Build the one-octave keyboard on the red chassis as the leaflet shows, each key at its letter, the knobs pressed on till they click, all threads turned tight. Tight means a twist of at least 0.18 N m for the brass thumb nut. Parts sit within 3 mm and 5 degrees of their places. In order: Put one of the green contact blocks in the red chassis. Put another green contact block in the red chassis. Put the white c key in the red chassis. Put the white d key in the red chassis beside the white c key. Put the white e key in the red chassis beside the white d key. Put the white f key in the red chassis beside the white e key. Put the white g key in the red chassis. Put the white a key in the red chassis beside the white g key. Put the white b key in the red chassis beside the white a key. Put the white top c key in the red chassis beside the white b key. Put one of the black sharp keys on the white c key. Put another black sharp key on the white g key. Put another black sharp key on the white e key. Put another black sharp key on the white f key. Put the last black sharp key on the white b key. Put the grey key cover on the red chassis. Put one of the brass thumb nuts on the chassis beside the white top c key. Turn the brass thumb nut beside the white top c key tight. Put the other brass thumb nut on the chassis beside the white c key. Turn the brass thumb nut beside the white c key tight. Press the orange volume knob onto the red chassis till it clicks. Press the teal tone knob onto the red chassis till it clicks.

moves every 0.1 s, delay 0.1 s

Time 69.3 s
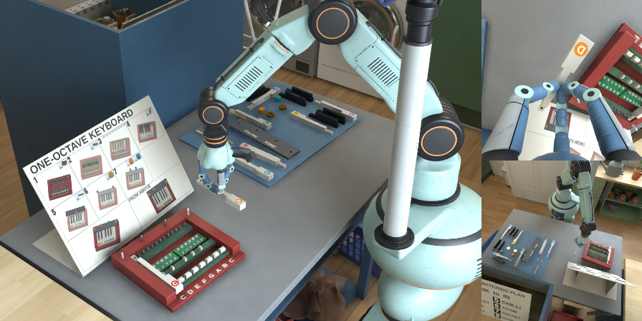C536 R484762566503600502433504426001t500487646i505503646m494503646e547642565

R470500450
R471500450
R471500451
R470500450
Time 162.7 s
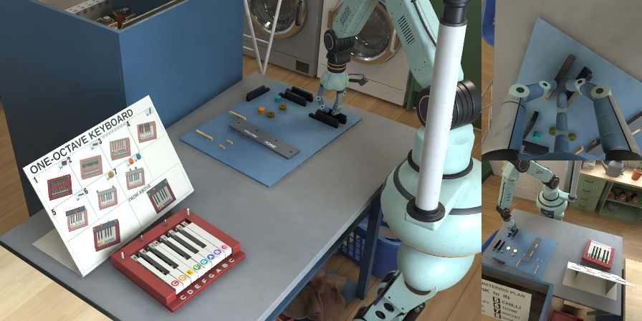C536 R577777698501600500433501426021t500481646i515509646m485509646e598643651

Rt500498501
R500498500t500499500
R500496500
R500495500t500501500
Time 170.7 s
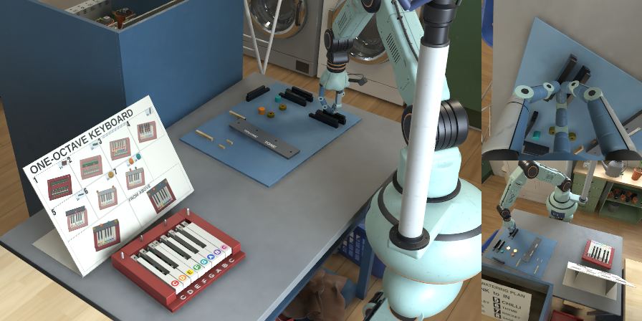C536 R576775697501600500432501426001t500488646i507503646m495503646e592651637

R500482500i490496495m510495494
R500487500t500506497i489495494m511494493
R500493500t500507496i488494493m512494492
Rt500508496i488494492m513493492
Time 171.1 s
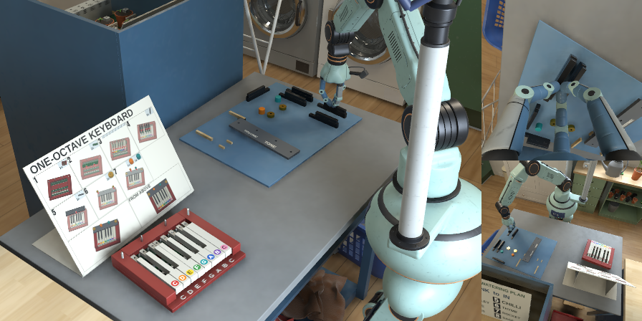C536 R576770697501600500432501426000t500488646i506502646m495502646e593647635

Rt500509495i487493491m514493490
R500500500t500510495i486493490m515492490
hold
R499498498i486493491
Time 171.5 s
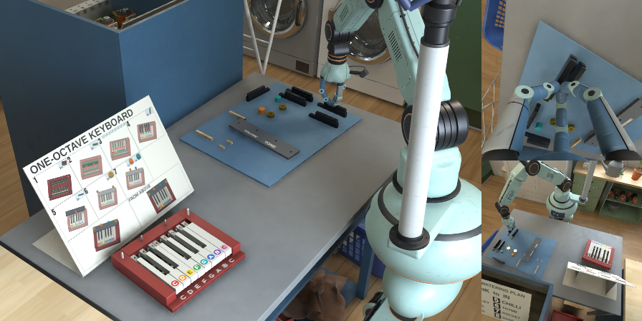C536 R576769697501600500432501426000t500488646i506502646m495502646e593647635

R498496495
R494492486
R488487473
R482486460
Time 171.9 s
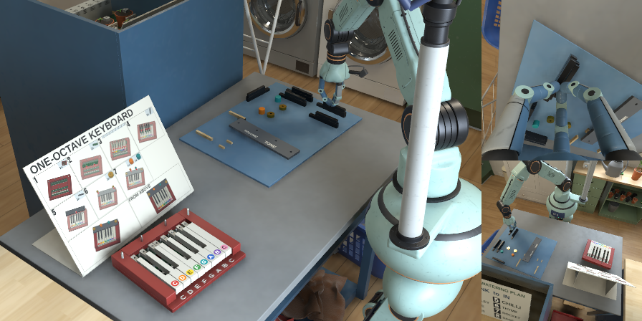C536 R573766691501600500432501426000t500488646i506502646m495502646e592642630

R478490451
R476495447
R475499446
R473500446
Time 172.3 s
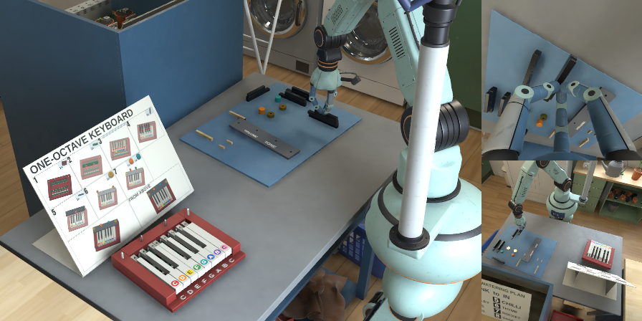C536 R563763669501600501432501426000t500488646i506502646m495502646e587633618

R472500446
R472500448
R471501447
R471500448
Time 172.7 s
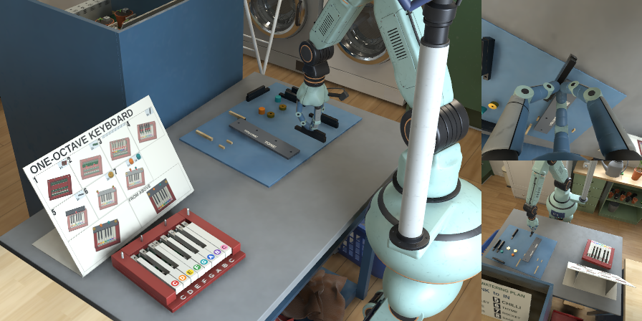C536 R551763646501600501432501426000t500488646i506502646m495502646e581629606

R469500448
R469500449
R468500449
R467500449
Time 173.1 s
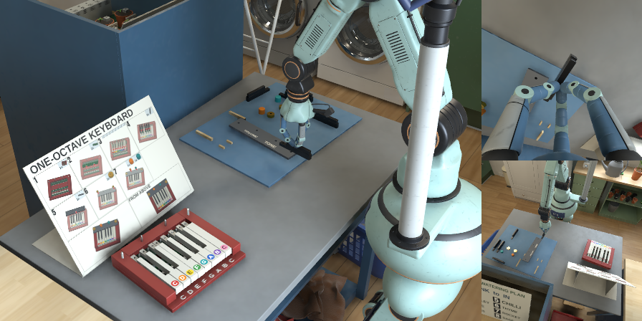C536 R538763623501600501432502426000t500488646i506502646m495502646e575627595

R467500449500500500500
R466500450
R465500451
R464500452
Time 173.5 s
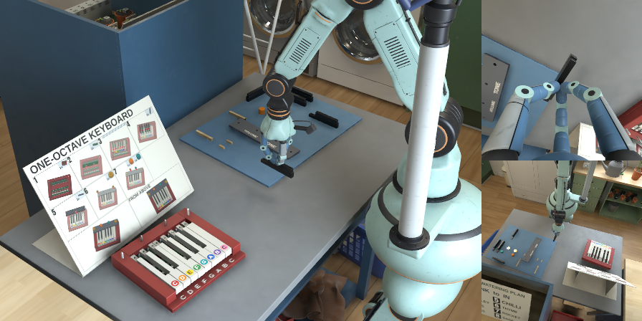C536 R523763602502600502432503426000t500488646i506502646m495502646e568627585

R463500451
R462501451
R462500452
R461500453
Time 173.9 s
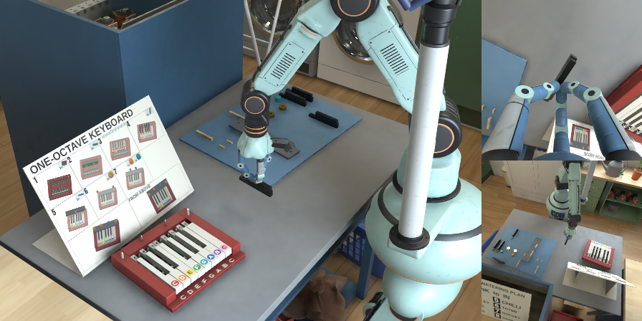C536 R508763581502600502432503426000t500488646i506502646m495502646e560631575

R461500454
R460500454
R460500454
R460500456
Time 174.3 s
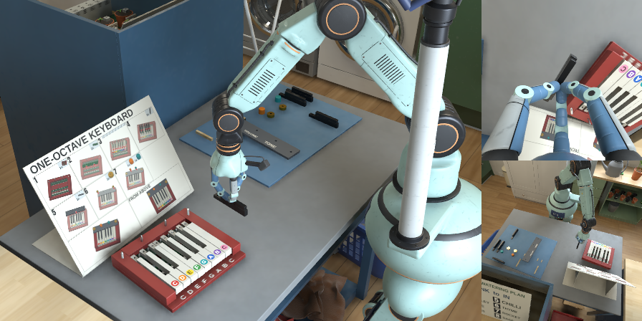C536 R491763561502600502432503426000t500488646i506502646m495502646e551638566

R459500456
R459500457500499500500
R457500456
R457500457
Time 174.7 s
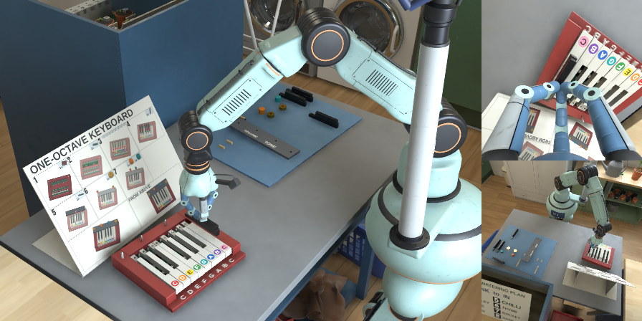C536 R473763542503600502433504426000t500488646i506502646m495502646e541650556

R457500458
R458500460
R460500463
R467502470
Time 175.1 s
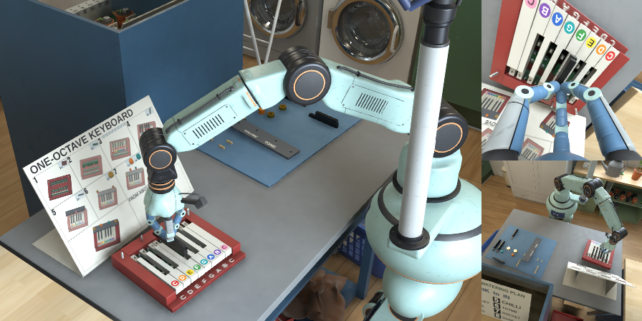C536 R455763524503600502433504426000t500488646i506502646m495502646e531670546

R478506480
R487508490
R494508497
R498506499
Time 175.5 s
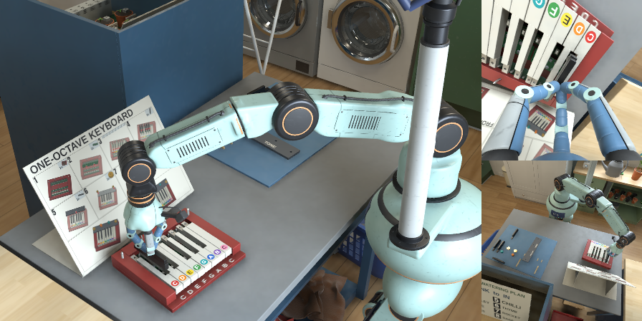C536 R448766518503600502433503426000t500488646i506502646m495502646e528684542

R500503500
hold
hold
R501502499502500499500
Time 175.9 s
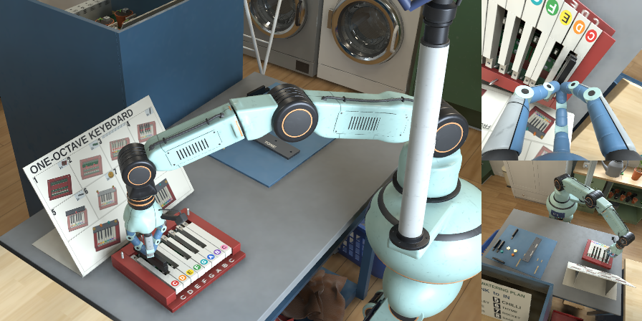C536 R448767518502600502433503426000t500488646i506502646m495502646e528684542

R501503499503501498500
R501503499
R500503500
R500505500
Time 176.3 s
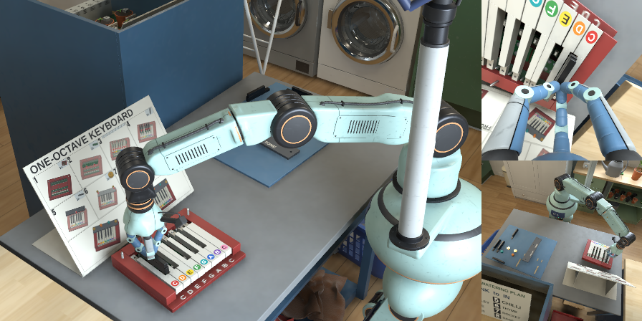C536 R448768518504600504433506426000t500488646i506502646m495502646e527687541

R500508500
R500509500
R500508500
R500506500
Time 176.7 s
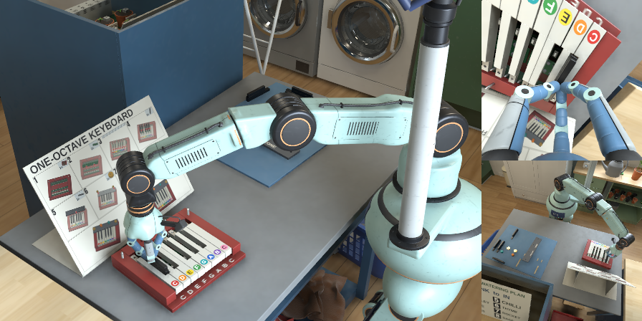C536 R449772518504600504433506426000t500488646i506502646m495502646e527689541

R500504500
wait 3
Rt500509495i488494492m513493491
Rt500504498i496499496m504498496
Rt500498500i505504500m495504500
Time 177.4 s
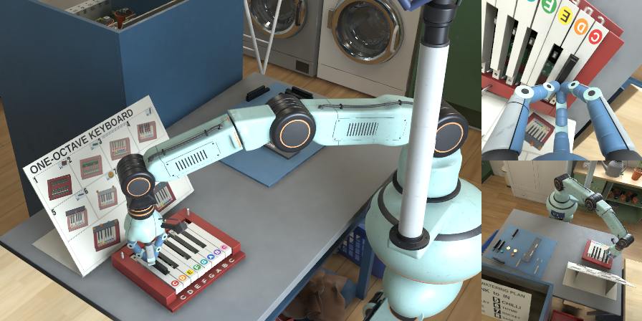C536 R449773518504600504433506426000t500488646i506502646m495502646e527690541

Rt500496501i508506501m491506501
Rt500495501
Rt500497501m495503501
R500498500
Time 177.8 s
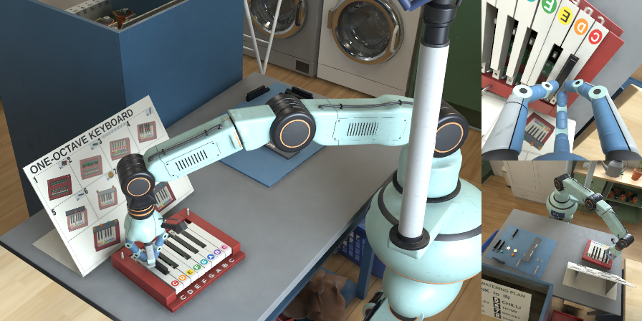C536 R449773518504600504433506426014t500484646i513508646m487507647e527690541

R500493500
R500489500
R500488500
R500492500
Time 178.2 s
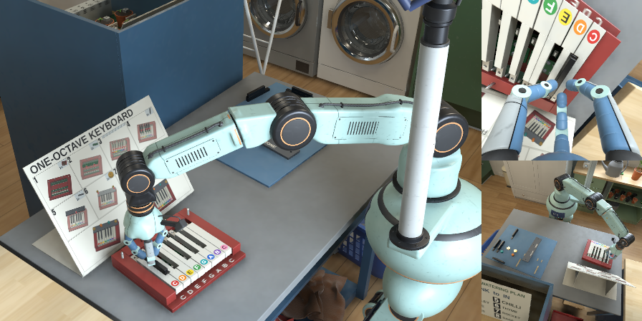C536 R448769518504600504433506426016t500483647i514508646m486508647e527688541

R500496500
hold
hold
hold
B500497500
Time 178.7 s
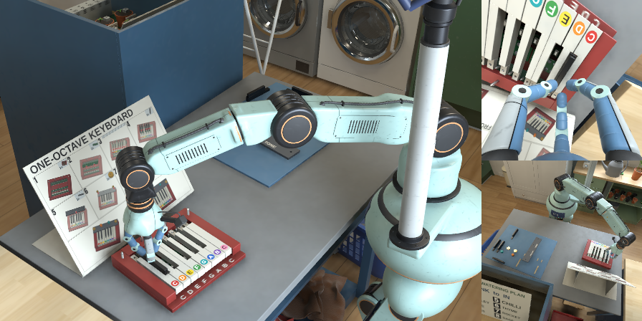C536 R448768518504600504433506426016t500483647i514508646m486508647e527687541

B500491500
B501485500
B501480501
B501475501
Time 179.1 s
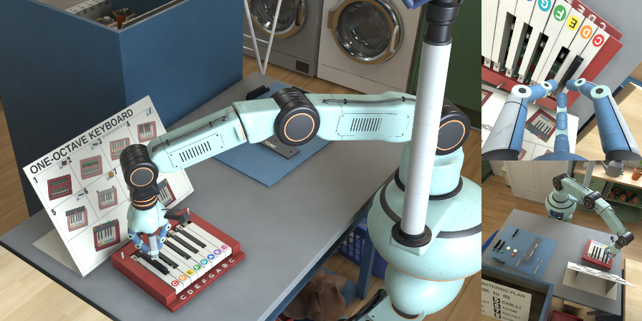C536 R452768523504600504433506426016t500483647i514508646m486508647e531687545

B501471501
B502468501
B502466501
B501465501
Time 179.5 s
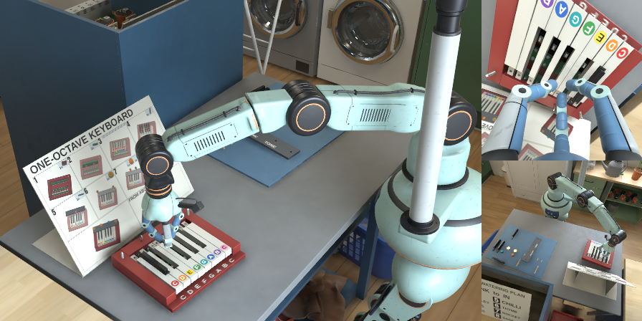C536 R459768533504600504433506426016t500483647i514508646m486508647e538687557

B501464501
B502466501
B502467501
B501470501
